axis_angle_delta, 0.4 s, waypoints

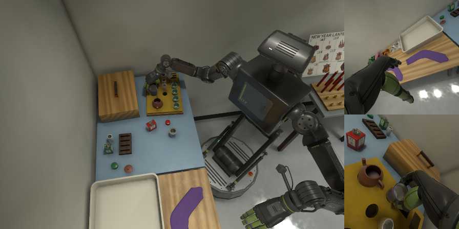R 296 -586 81, 1 -1 -100, 98 -21 1, 45, tips 15 15 124, 24 75 125, 6 74 125, -11 43 56, -22 42 51. L 435 338 344, -1 1 -100, -96 29 1, 96, tips 15 12 123, 21 -106 124, 4 -106 125, -13 -107 122, -28 -104 102. Base. Camera 773 257 1236, -33 -43 -84, -80 60 0

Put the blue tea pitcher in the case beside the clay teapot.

right position: 0.0 0.0 0.1; rotation: 0.80 0.51 -0.32 0.3; gripper: 5.2; thumb: 0.0 -0.5 0.0; index: 0.0 0.5 0.0; middle: 0.0 0.5 0.0; ring: 0.0 0.0 0.0; little: 0.1 0.0 0.0
left position: 0.1 -0.1 0.0
base: 0.0 0.0 0.0
